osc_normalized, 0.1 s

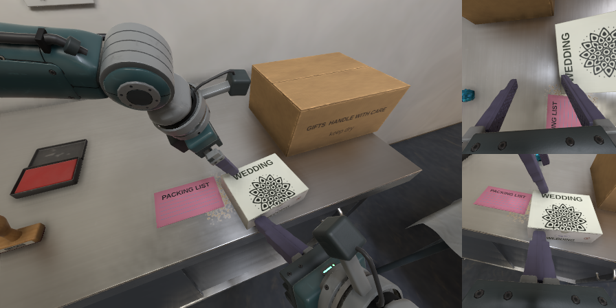R 309 39 30, 49 66 -58, 80 -60 0, 0. L 401 161 61, 47 -11 -88, -58 -79 -21, 78. Camera 173 35 334, 62 29 -73, 43 -90 0

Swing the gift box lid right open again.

[0.005, -0.001, 0.019, 0.000, 0.000, 0.000, 1.00, 0.000, 0.000, 0.000, 0.000, 0.000, 0.000, -1.00]
